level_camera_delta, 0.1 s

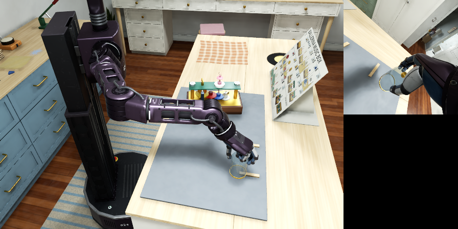R 185 675 587, 0 100 0, 95 0 -31, 48, tips 13 9 104, 20 69 105, 5 69 105, -8 34 48, -18 34 43. Base. Camera 1704, -3 64 77, 100 5 0

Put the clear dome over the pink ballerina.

R499479551501500501485t501516498i499491499m500492498r499500500l500500500 B500500500
